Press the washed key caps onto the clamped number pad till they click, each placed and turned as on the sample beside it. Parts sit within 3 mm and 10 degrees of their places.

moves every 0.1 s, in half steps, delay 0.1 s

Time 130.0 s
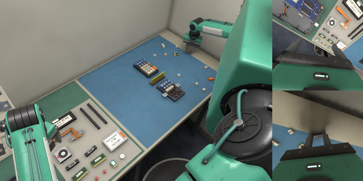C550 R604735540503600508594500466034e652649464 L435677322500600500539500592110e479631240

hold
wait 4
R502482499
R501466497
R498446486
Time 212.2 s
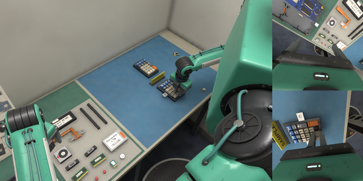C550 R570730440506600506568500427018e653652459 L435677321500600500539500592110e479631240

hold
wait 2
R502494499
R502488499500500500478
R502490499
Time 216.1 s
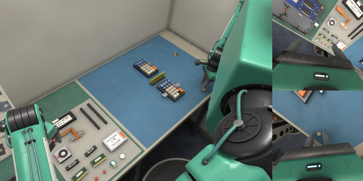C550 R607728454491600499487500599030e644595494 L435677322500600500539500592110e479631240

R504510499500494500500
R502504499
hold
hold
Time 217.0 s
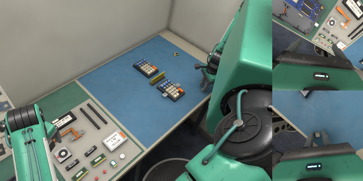C550 R608733455491600498481500598030e647601492 L435677322500600500539500592110e479631240

R502510499
hold
hold
R501498497500500500470
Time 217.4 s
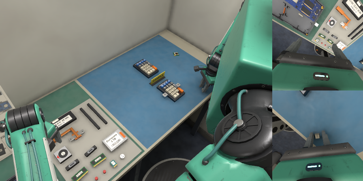C550 R608736455492600499480500598030e649604491 L435677322500600500539500592110e479631240

hold
hold
hold
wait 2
R502486499
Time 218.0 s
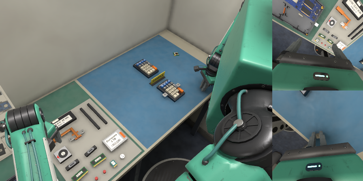C550 R608736455492600498480500598015e649604491 L435677322500600500539500592110e479631240

R502472499500498500500
R497454497500486500500
R487444494500472500500
R475450489500446500500
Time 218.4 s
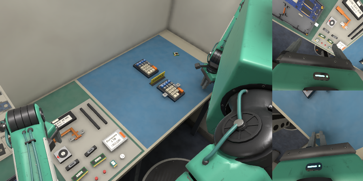C550 R608729454492600498473500596015e646598493 L435677322500600500539500592110e479631240

R466464486500424500500
R456480481501414502500
R448492477501410502500
R443500475500408500500
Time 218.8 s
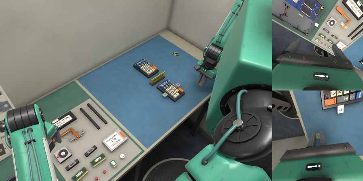C550 R599723451494600494427500568015e643594495 L435677322500600500539500592110e479631240

R441500473500406500500
R441500473501404502500
R441500473501404502500
R443500475500404500500
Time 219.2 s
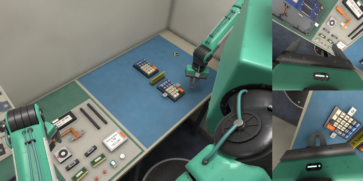C550 R587723446499600492400500505015e645606492 L435677322500600500539500592110e479631240

R448504477500404500500
R458510482501416502500
R470516487501430502500
R483516493500454500500
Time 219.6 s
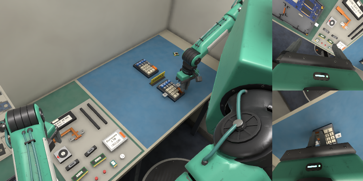C550 R577724442505600493417500444015e641620489 L435677322500600500539500592110e479631240

R492512496500478500500
hold
R501502497
hold
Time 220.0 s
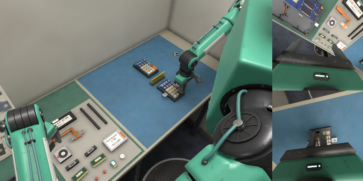C550 R575727441506600493427500432015e639625488 L435677322500600500539500592110e479631240

hold
R502500499
R501504497
R501508497
R501510497
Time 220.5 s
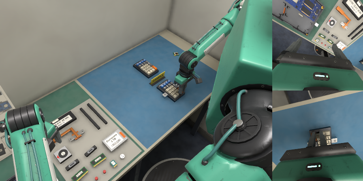C550 R575728441506600493427500432015e639626488 L435677321500600500539500592110e479631240

R501510497
R502508499500500500510
R502502499500500500508
hold
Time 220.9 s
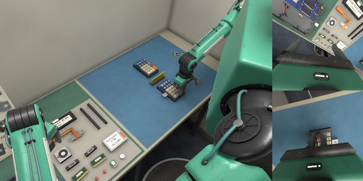C550 R575730441506600493427500432023e639627487 L435677321500600500539500592110e479631240

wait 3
R502494499
R502488499500500500478
hold
R499496498
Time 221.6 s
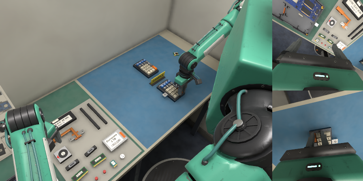C550 R575729441506600493427500432019e639627487 L435677322500600500539500592110e479631240

hold
hold
R502504499
R502510499
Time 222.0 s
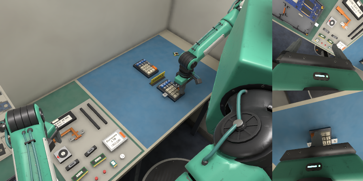C550 R575728441506600493427500432000e639627487 L435677322500600500539500592110e479631240

R502514499
R502518499
R502524499
R502530499e504526486
